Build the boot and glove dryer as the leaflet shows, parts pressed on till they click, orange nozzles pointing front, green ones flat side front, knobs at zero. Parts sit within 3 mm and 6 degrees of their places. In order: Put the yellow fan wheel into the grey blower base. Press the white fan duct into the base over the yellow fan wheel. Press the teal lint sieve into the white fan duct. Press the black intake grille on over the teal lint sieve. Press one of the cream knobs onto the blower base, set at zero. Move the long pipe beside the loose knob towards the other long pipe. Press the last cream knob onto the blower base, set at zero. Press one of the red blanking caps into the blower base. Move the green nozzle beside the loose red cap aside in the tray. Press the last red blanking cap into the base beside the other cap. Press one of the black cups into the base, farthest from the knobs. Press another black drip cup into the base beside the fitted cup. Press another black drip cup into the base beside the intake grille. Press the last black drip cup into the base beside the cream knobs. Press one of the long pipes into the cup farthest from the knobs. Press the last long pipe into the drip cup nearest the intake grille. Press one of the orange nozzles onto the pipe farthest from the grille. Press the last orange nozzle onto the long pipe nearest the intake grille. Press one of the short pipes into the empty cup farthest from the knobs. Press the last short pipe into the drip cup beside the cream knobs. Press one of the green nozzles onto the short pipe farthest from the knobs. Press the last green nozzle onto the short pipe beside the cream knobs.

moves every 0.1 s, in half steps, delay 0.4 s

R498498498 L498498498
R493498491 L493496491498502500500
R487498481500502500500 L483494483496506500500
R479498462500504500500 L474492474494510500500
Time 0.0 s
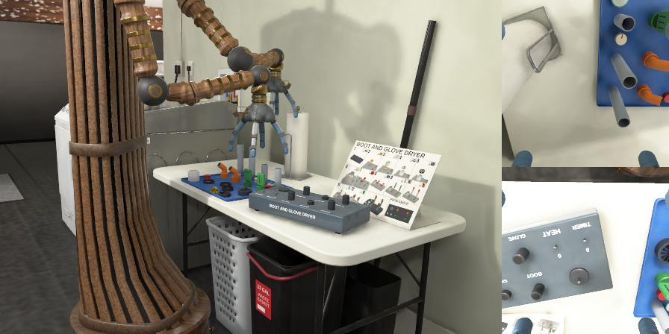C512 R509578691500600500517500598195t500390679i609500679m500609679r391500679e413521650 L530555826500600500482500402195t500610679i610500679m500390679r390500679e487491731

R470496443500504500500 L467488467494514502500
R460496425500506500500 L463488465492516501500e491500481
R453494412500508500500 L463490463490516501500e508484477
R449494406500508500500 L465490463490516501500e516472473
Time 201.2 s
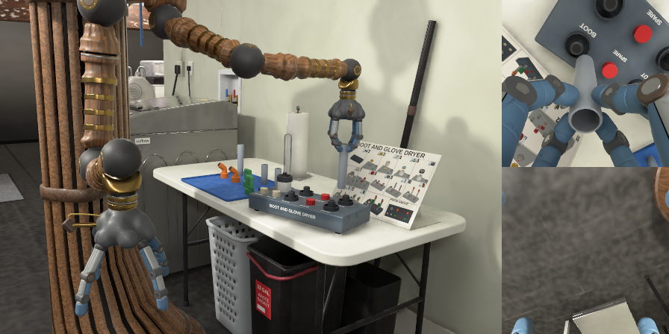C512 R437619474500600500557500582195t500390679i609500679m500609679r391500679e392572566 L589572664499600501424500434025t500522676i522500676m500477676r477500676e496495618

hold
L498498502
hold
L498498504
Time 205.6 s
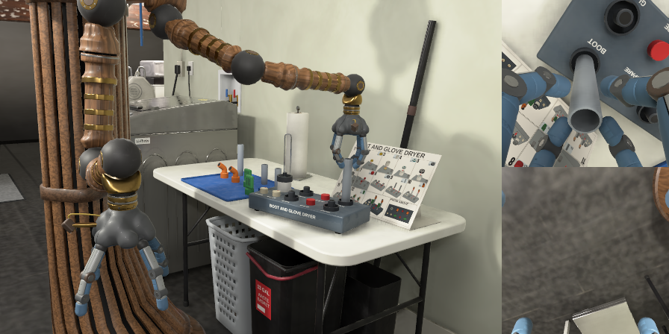C512 R437619474500600500557500582195t500390679i609500679m500609679r391500679e392572566 L592585661499600499424499435049t500534679i534500679m500466679r466500679e497500621

L470466550t500497500i498500500m500502500r502500500
L460484573t500497499i496500499m500505498r505500498
L451498590t500491496i487500495m500514494r514500494
L444506598t500499499i498500499m500502499r502500499e509514517
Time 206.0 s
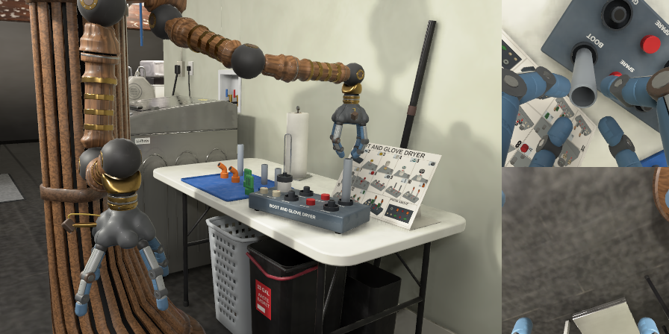C512 R437619474500600500557500582195t500390679i609500679m500609679r391500679e392572566 L591574663500600499424499435049t500534679i534500679m500466679r466500679e497496619

L444508596t500495498i493500497m500507497r507500497
L444508596t500504502i506500503m500493503r493500503
L444508596i505500503m500494503
L444508598t500504502e518518532
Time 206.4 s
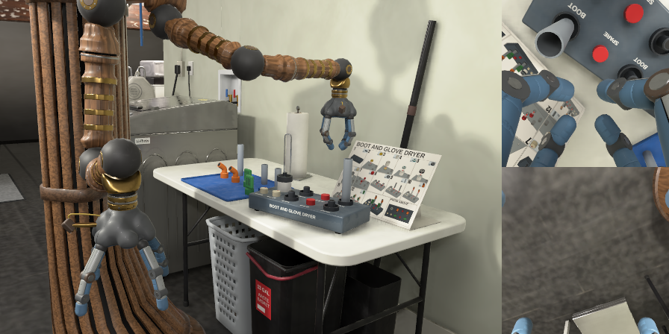C512 R437619474500600500557500582195t500390679i609500679m500609679r391500679e392572566 L581571679500600499424499435034t500528676i527500676m500475675r475500676e497497619

L444510598e519518536
L444510596e519520540
L444510596e521520544
L444510598
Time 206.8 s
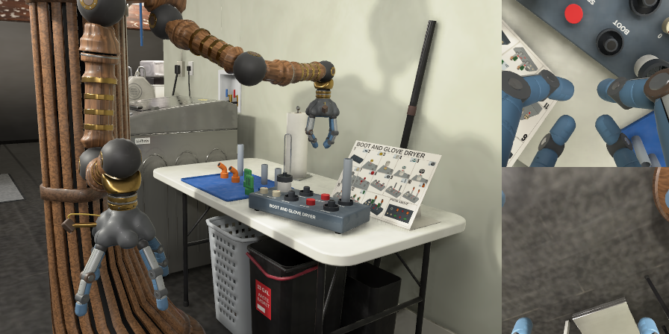C512 R437619474500600500557500582195t500390679i609500679m500609679r391500679e392572566 L570573700500600499424499435042t500531678i531500678m500470678r470500678e499501624

L444510598
L446508596
L444510596e523518560
L444510598e523516562
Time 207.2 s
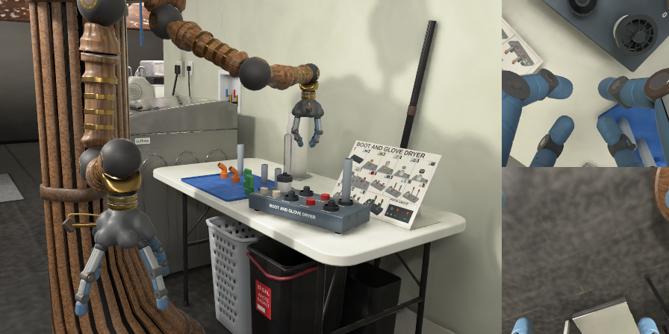C512 R437619474500600500557500582195t500390679i609500679m500609679r391500679e392572566 L558575721500600499424499435044t500532678i531500679m500469679r469500678e503505632

L444508598e521518566
L444508596e518518570
L444508596e516518574
L444510596e514518575
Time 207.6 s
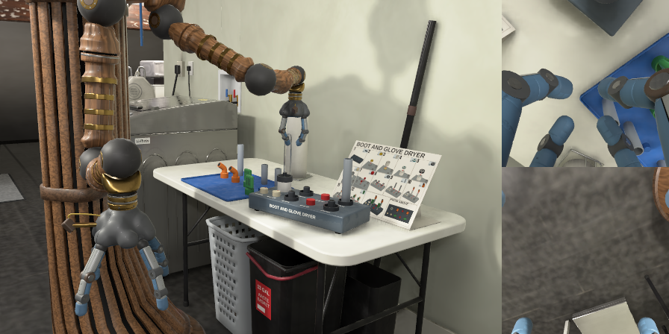C512 R437619474500600500557500582195t500390679i609500679m500609679r391500679e392572566 L546577742499600499424499435044t500532678i531500679m500469679r469500678e508510645

L444510596e512516577
L444510594502500498500e510514581
L444508594e507512583
L444508594e503510587
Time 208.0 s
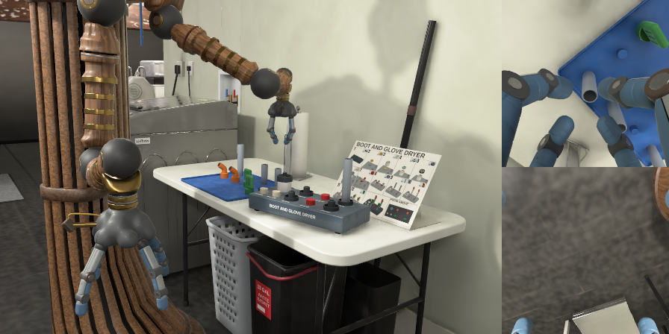C512 R437619474500600500557500582195t500390679i609500679m500609679r391500679e392572566 L534579763499600499424499435044t500532678i531500679m500468679r469500678e512514661

L444508596e499508588
L444508596e497508590
L442508594e493506590
L444508594e489502589
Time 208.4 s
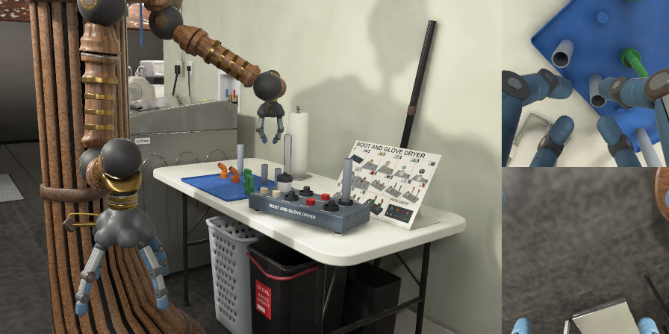C512 R437619474500600500557500582195t500390679i609500679m500609679r391500679e392572566 L522582784500600499424499435044t500532678i532500679m500468679r469500678e515517679

L444508592e485500589
L444508592e483498591
L444508594e479496591
L444508594e473494590
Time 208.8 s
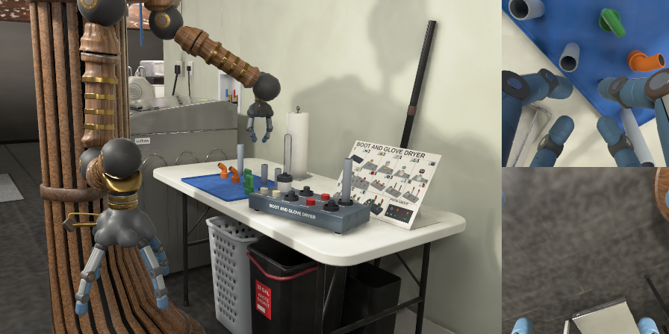C512 R437619475500600500557500582195t500390679i609500679m500609679r391500679e392572566 L510584805500600499424499435044t500532678i532500679m500468679r469500678e514518700

L446506592e469492588
L451508580e470492578
L458508567e471494564
L472510546e477498542
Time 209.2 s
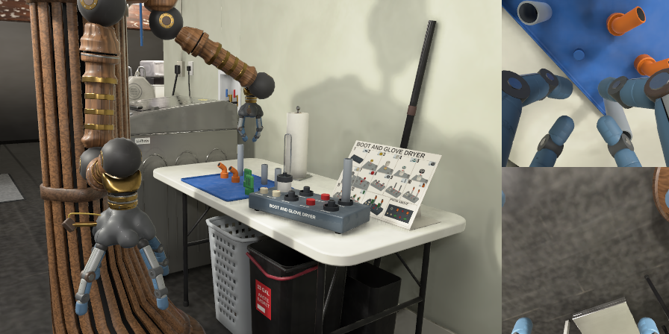C512 R437619475500600500557500582195t500390679i609500679m500609679r391500679e392572566 L498586826499600499424499435044t500532678i532500679m500468679r469500678e510517722

L484510529e486498523
L491504511e493502507
Le500502498
hold
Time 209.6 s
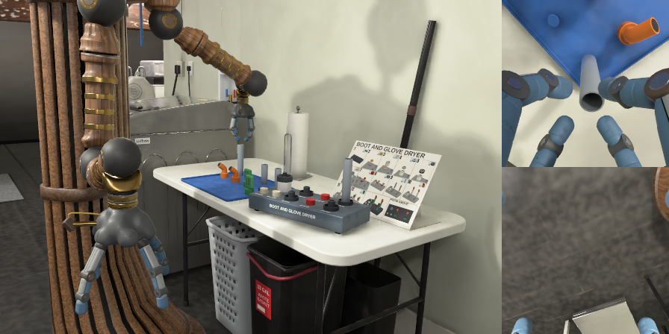C512 R437619475500600500557500582195t500390679i609500679m500609679r391500679e393572566 L488589843500600498424499435044t500532678i532500679m500468679r469500678e503515740

hold
hold
L498498500
L498508498
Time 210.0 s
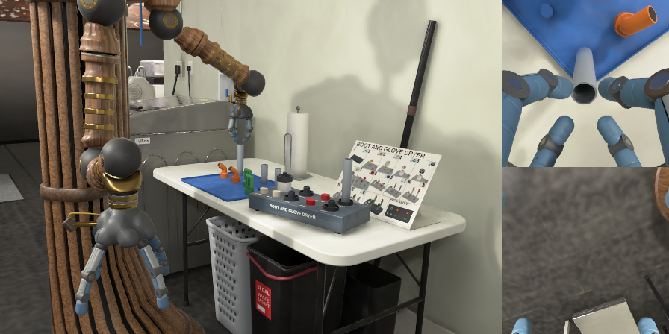C512 R437619475500600500557500582195t500390679i609500679m500609679r391500679e393572566 L487590846500600499424499435044t500532678i532500679m500468679r469500678e501515744

L500522498
L500534496
L498538498
L496536498
L496526498
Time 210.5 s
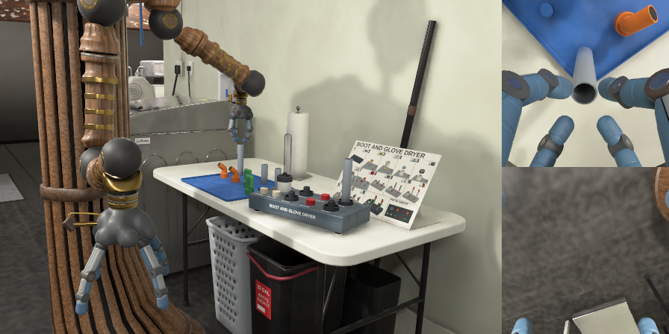C512 R437619475500600500557500582195t500390679i609500679m500609679r391500679e392572566 L487591846500600500424500435044t500532678i532500679m500468679r469500678e501515744

L496514500
L498504500
hold
hold
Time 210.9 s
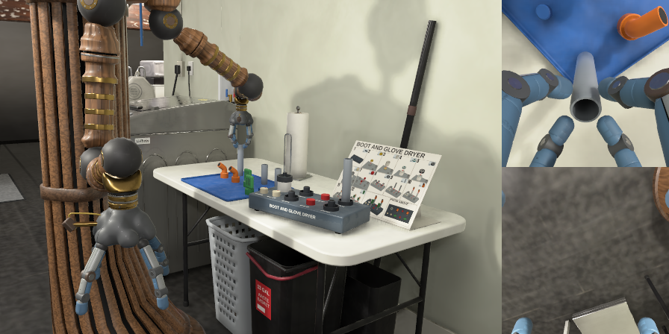C512 R437619475500600500557500582195t500390679i609500679m500609679r391500679e393572566 L487599846500600499424499435044t500532678i532500679m500468679r469500678e499519743

Lt500495500i494500500m500505500r504500500
Lt500490500i490500500m500510500r510500500
Lt500494498i490500496m500509496r509500497
Lt500499500i498500500m500501500r501500500
Lt500496499i494500498m500506498r505500498
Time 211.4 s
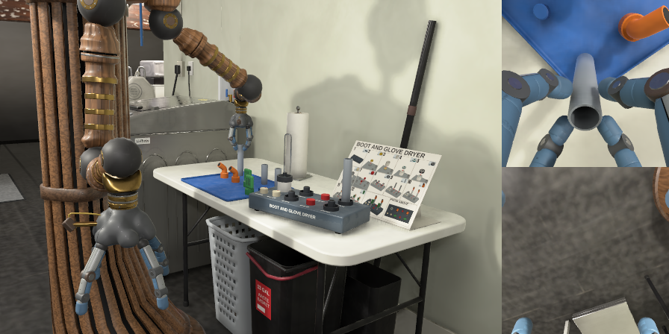C512 R437619475500600500557500582195t500390679i609500679m500609679r391500679e393572566 L487602846500600500424500435044t500532678i532500679m500468679r469500678e498520743

Lt500485493i479500489m500521490r520499490
Lt500476486i466500478m500534479r533499479
Lt500475484i463499474m500537475r536500476
hold
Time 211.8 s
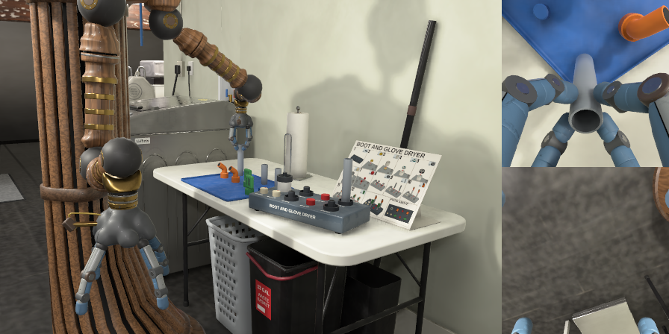C512 R437619475500600500557500582195t500390679i609500679m500609679r391500679e393572566 L487602846500600500424500435031t500525678i524500678m500475678r475501678e498520743

hold
hold
L498496498m499536475
L498496496
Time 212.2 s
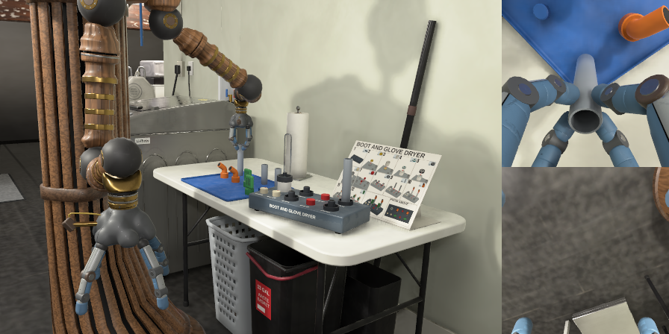C512 R437619475500600500557500582195t500390679i609500679m500609679r391500679e393572566 L487602846500600500424500435025t500522677i522501678m500477678r477500677e498520743

L498496494
hold
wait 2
L496484500
L498468500e512484499
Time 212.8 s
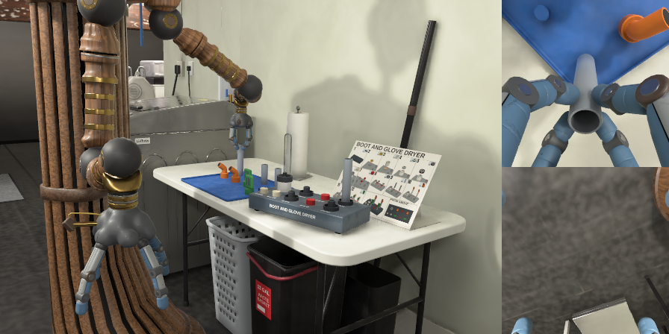C512 R437619475500600500557500582195t500390679i609500679m500609679r391500679e393572566 L487601845500600500424500435025t500522677i522501678m500477678r477500677e498520743

L500444496e518476497
L503428490e521476492
L510430471e528482474
L520440449500500500500e534488453
L532452426i464498475r534502477e538496431
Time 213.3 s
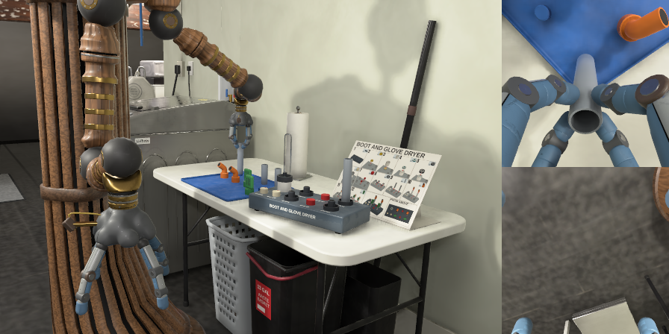C512 R437619475500600500557500582195t500390679i609500679m500609679r391500679e393572566 L487598846500600500424500435025t500522677i522501678m500477678r477500677e499519743

L539458411e537502417
L542464405e533504410
L540464405e529500410
L540466403e525498410
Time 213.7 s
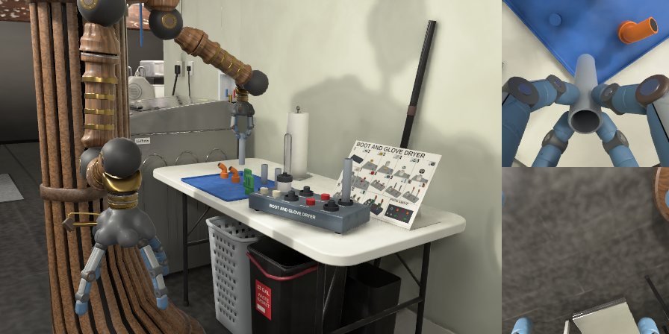C512 R437619475500600500557500582195t500390679i609500679m500609679r391500679e392572566 L490584840500600500424501435025t500522677i522501678m500477678r477500677e506515737

L542466403e521496409
L542472401e517496409
L544478401e524476406
L544484399e526460402
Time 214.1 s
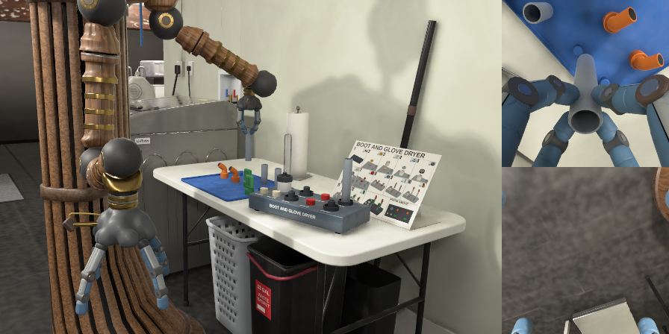C512 R437619475500600500557500582195t500390679i609500679m500609679r391500679e392572566 L499576820501600501424501435025t500522677i522500678m500477678r477500677e513515717

L544488399e514468399
L544490399e500486402
L544490399e492492403
L544490399e488490405
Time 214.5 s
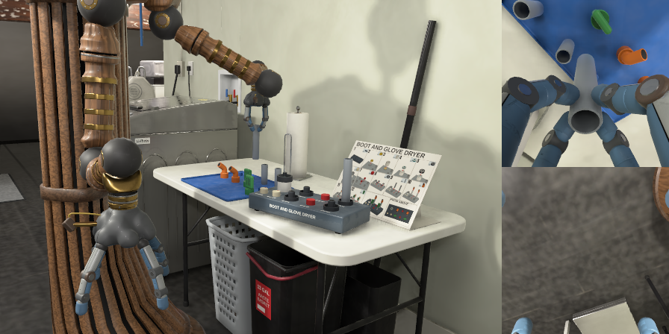C512 R437619475500600500557500582195t500390679i609500679m500609679r391500679e392572566 L509570799501600501424501435025t500522677i522500678m500477678r477500677e518513696

L544490401e483486406
L544490401e479486410
L544490401e477484414
L544490403e475484418
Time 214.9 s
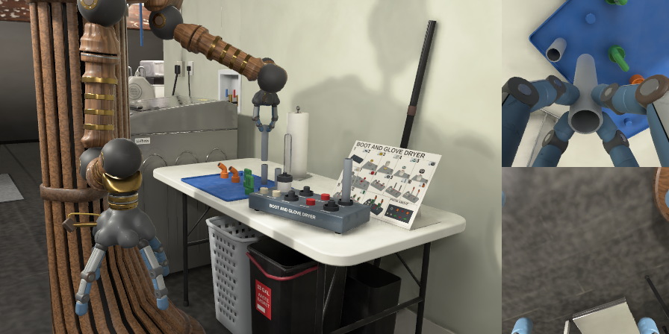C512 R437619474500600500557500582195t500390679i609500679m500609679r391500679e392572566 L519568776500600501424501435025t500522677i522500678m500477678r477500677e518509673

L544490403e470482419
L544490403e468480423
L544490403m499537474
L544490403
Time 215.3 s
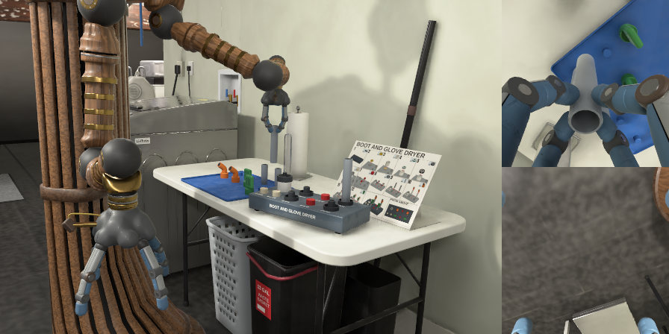C512 R437619474500600500557500582195t500390679i609500679m500609679r391500679e392572566 L529566754500600501424501435025t500522677i522500678m500477678r477500677e513506652

L544492403
L544496403e466478443
L544500403e466478447
L544508405e466486453
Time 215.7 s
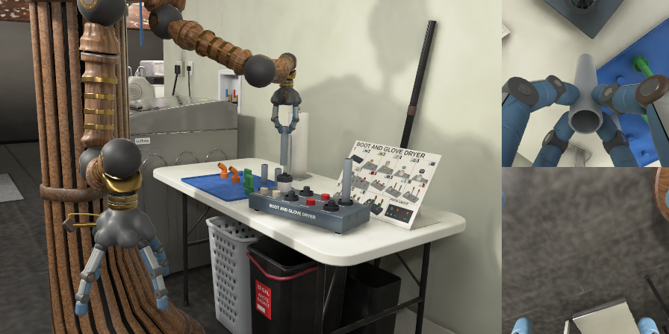C512 R437619474500600500557500582195t500390679i609500679m500609679r391500679e392572566 L539564733500600501424500435025t500522677i522500678m500477678r477500677e506503634

L541518409e467492461
L534534424
L527542444
L515538467
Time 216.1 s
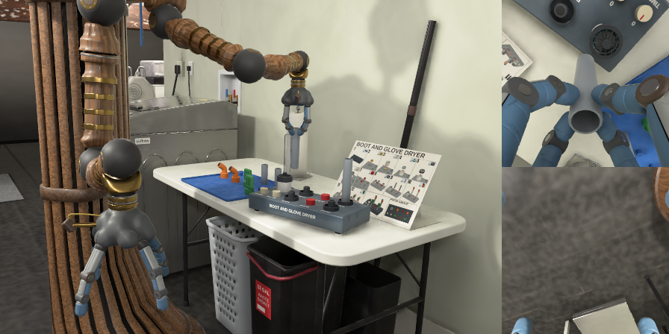C512 R437619474500600500557500582195t500390679i609500679m500609679r391500679e392572566 L549563710500600500424500435025t500522677i522500678m500477678r477500677e497499621

L507528485
L502514496
hold
hold
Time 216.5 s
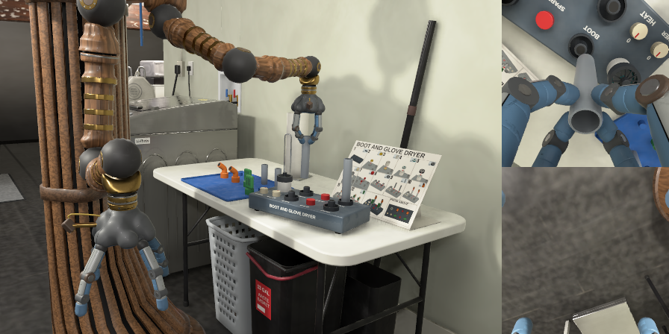C512 R437619474500600500557500582195t500390679i609500679m500609679r391500679e392572566 L557570693500600501424500435025t500522677i522500678m500477678r477500677e490499614

hold
L498500502
L498502504
L498502506
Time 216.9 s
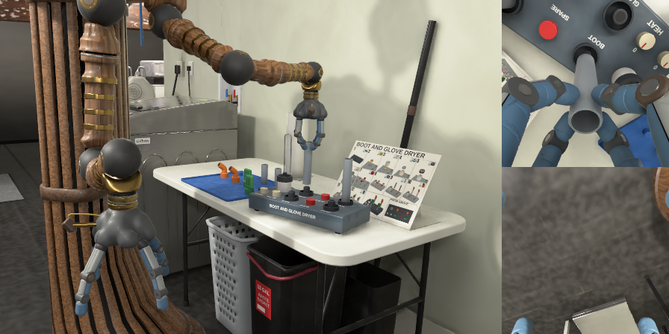C512 R437619474500600500557500582195t500390679i609500679m500609679r391500679e392572566 L558574691500600500424500435025t500522677i522500678m500477678r477500677e489501613

hold
hold
L498504504
L498510504
L498516502
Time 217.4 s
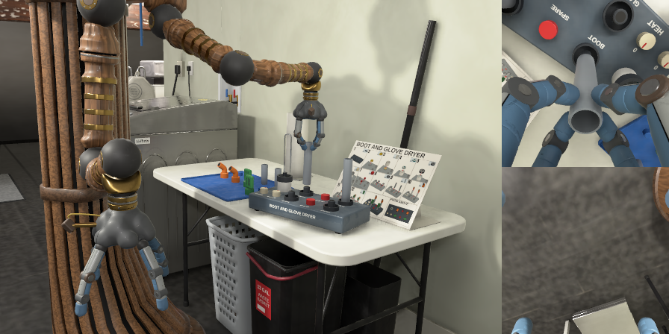C512 R437619474500600500557500582195t500390679i609500679m500609679r391500679e392572566 L558574691500600500424500435025t500522677i522500678m500477678r477500677e489501613

L498522502
L498528502
L500532502e498512504
L500534502e498512504
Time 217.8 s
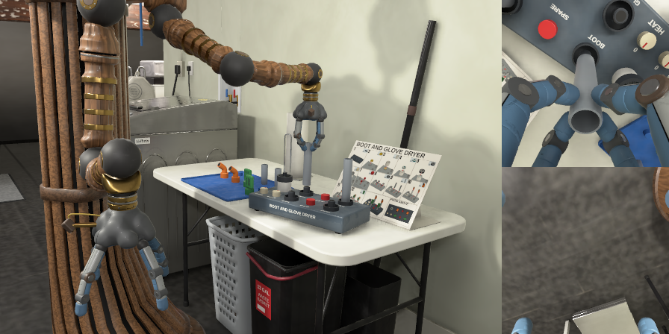C512 R437619474500600500557500582195t500390679i609500679m500609679r391500679e392572566 L558576691500600500424500435025t500522677i522500678m500477678r477500677e489502614

L498534504e498514506
L498520504
Li464500475m500535475r535499476
L498506504
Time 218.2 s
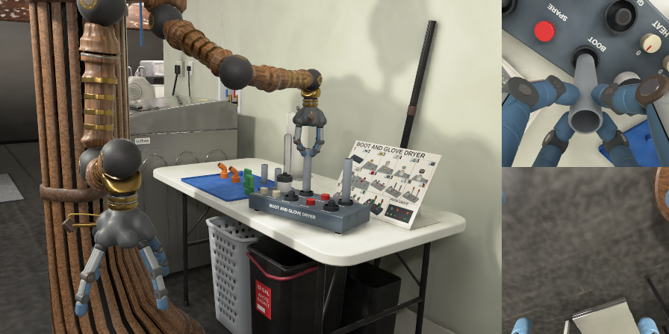C512 R437619474500600500557500582195t500390679i609500679m500609679r391500679e392572566 L558582691500600500424500435025t500522677i522500678m500477678r477500677e488505615

L498502504
hold
hold
hold
